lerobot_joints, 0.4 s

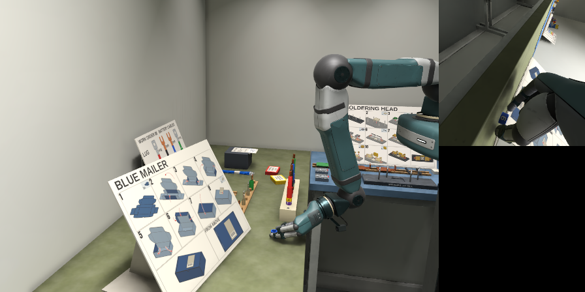R joints -13 79 121 -89 -73, 517 78 833, 79 -41 -45, 46 89 0, 17, tips 15 24 125, 15 69 126, 6 43 74. Torso joints 778. Base. Camera 657 1064 1339, 3 -97 -25, -100 -3 0
{"j1.pos": -13.1, "j2.pos": 79.4, "j3.pos": 120.7, "j4.pos": -88.9, "j5.pos": -72.8, "grip.pos": 18, "thumb_x.pos": 15.5, "thumb_y.pos": 24.4, "thumb_z.pos": 124.6, "index_x.pos": 14.9, "index_y.pos": 69.3, "index_z.pos": 125.8, "middle_x.pos": 6.4, "middle_y.pos": 43.4, "middle_z.pos": 74.1, "t1.pos": 777.7, "forward.pos": 0.0, "left.pos": 0.0, "turn_left.pos": 0.0}

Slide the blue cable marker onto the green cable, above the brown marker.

{"j1.pos": -13.0, "j2.pos": 77.0, "j3.pos": 122.7, "j4.pos": -88.6, "j5.pos": -72.8, "grip.pos": 18, "thumb_x.pos": 15.7, "thumb_y.pos": 24.5, "thumb_z.pos": 124.6, "index_x.pos": 14.8, "index_y.pos": 68.9, "index_z.pos": 125.8, "middle_x.pos": 6.4, "middle_y.pos": 43.5, "middle_z.pos": 74.4, "t1.pos": 777.6, "forward.pos": 0.0, "left.pos": 0.0, "turn_left.pos": 0.0}
